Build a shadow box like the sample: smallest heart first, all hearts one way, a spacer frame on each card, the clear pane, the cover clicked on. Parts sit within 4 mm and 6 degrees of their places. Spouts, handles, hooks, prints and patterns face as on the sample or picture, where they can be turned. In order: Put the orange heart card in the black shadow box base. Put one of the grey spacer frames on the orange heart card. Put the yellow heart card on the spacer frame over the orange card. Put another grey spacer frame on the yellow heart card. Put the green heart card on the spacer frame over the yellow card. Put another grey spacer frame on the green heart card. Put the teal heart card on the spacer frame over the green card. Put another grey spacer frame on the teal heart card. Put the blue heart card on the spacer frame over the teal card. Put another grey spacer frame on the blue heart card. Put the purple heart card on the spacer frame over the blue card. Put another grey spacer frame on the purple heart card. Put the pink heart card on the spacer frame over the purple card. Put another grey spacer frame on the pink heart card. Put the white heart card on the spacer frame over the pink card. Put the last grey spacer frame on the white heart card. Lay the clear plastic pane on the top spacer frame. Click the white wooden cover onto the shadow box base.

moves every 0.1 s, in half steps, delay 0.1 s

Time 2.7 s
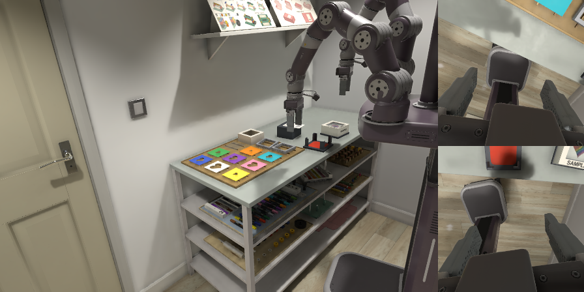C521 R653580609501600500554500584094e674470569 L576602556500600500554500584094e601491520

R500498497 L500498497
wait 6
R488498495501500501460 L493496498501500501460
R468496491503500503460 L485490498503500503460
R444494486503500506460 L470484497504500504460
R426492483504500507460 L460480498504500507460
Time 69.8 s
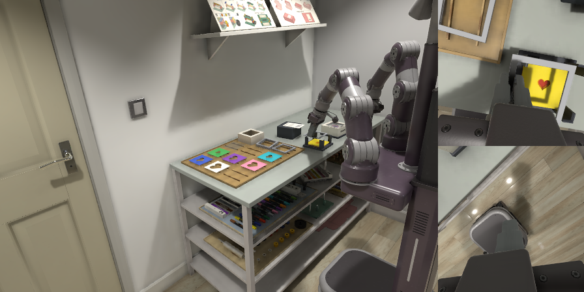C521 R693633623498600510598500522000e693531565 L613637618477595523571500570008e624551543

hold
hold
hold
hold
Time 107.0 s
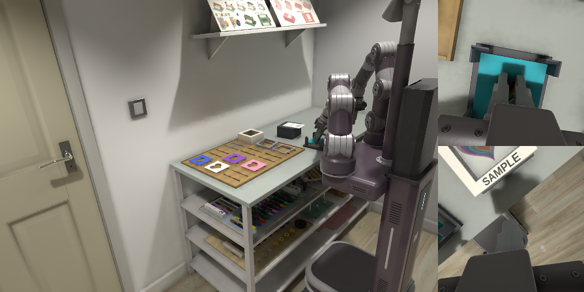C521 R680633640498600510598500522000e680531581 L626649632473593526570500571012e625558561

hold
hold
hold
L501486498
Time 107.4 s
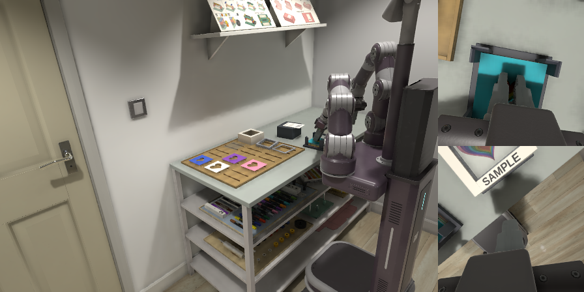C521 R680633640498600510598500522000e680531581 L626649632473593526570500571012e625558561

L501470498
L499454497
L495446497
L481454493500502500500
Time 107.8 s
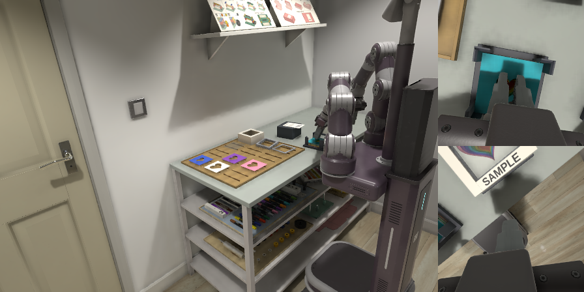C521 R680633640498600510598500522000e680531581 L626643632473593526570500571012e624554559

L461468487
L433484479498504499500
L411494472498504499500
L400502468498504499500
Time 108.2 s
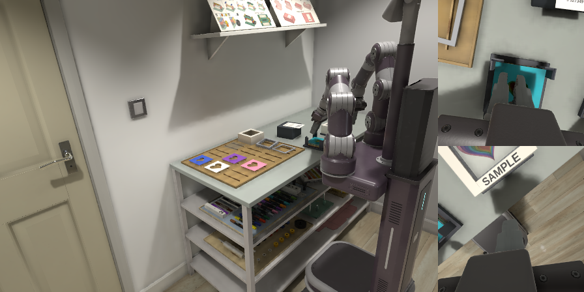C521 R680633640498600510598500522000e680531581 L616637629475593526572500569012e617549554

L398510467498504499500
L398514467498504499500
L398518467498504499500
L397520468498504499500
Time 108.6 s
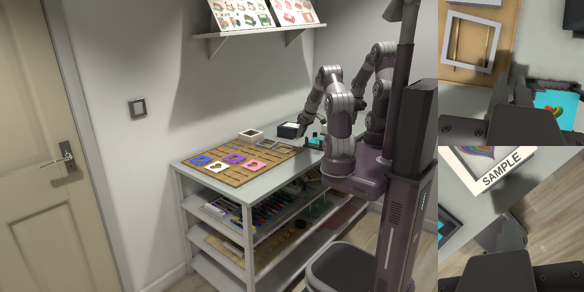C521 R680633640498600510598500522000e680531582 L598639623477594526574500567012e610547550

L402520469498504499500
L412518471497504501500
L426516475497504501500
L443512481
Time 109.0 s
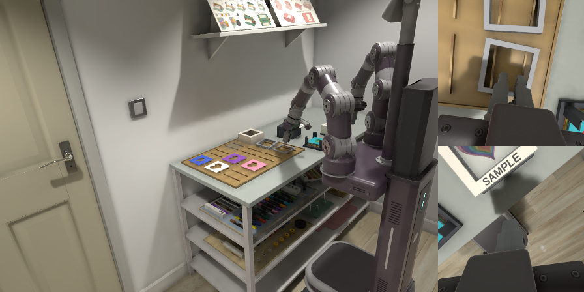C521 R680633640498600510598500522000e680531582 L576644617479594525576500565012e599547549

L459508486
L472504492
L483504494500502500500
hold
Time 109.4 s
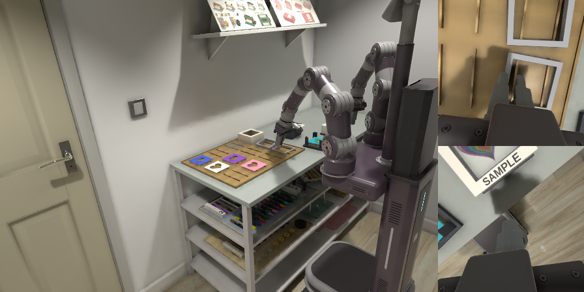C521 R680633640498600510598500522000e680531582 L568645614479595525577500564012e597547548

L498500496
L499498497
hold
hold
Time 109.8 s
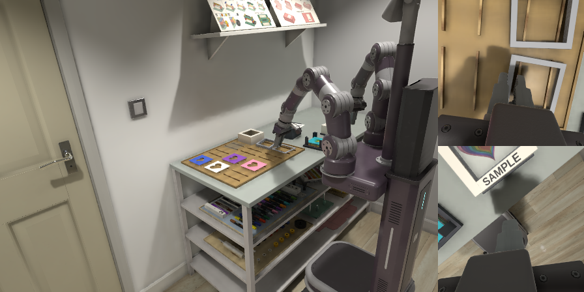C521 R680633640498600510598500522000e680531582 L567646614479595525577500563012e596547548

hold
hold
L501504498500500500508
L501510498
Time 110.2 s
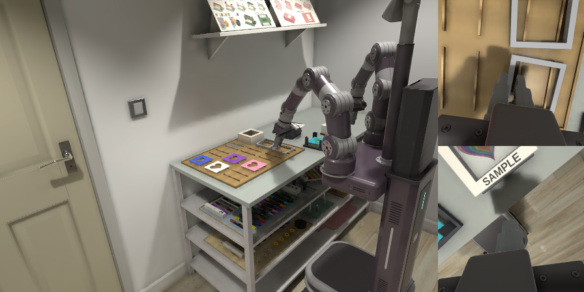C521 R680633640498600510598500522000e680531582 L567646614479595525577500563012e596547548

L500516500
L500518500
L501518498
L501516498
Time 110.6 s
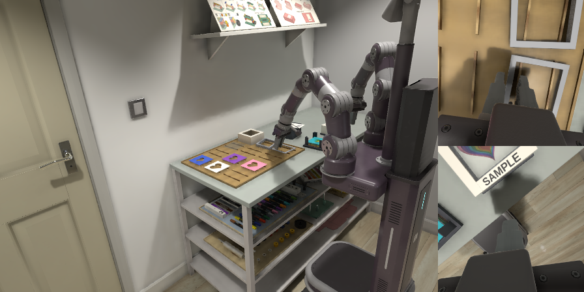C521 R680633640498600510598500522000e680531582 L567649614479595525577500563020e595549550

L501514498
L499510497
L499506497
hold
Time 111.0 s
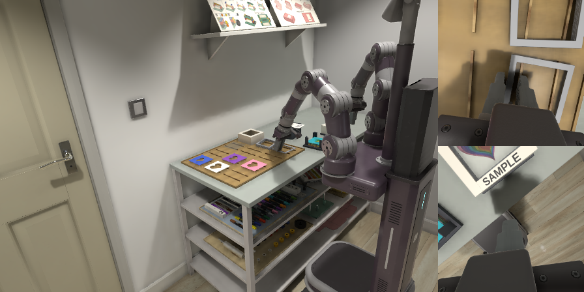C521 R680633640498600510598500522000e680531582 L567652614479595525577500563020e595550551

hold
hold
L501498498500498500488
hold
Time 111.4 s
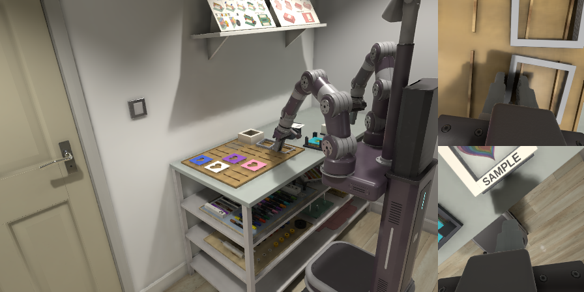C521 R680633640498600510598500522000e680531582 L567653614479595525577500563020e595551552

L499498497500500500500
L499498497
hold
L501498498500500500497
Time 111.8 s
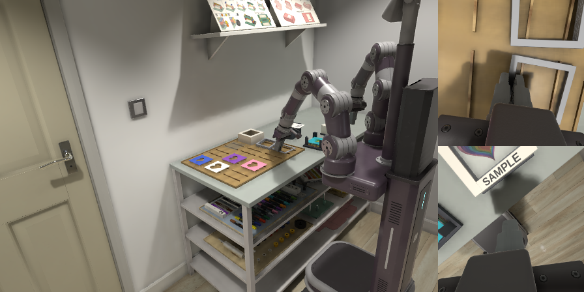C521 R680633640498600510598500522000e680531582 L567653614479595525577500564008e595551552

L501498498500500500506
hold
hold
hold
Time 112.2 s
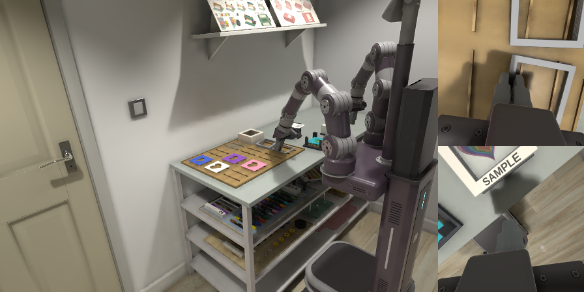C521 R680633640498600510598500522000e680531582 L567652614479595525577500564008e595551552

hold
hold
L499486497
L501470498
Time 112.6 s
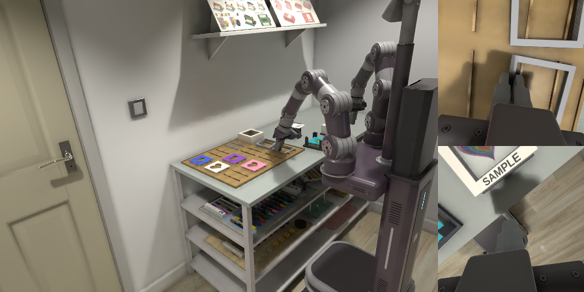C521 R680633640498600510598500522000e680531582 L567652614479595525577500564008e595550551

L506458499
L517454499
L543454499500496500500
L568458500
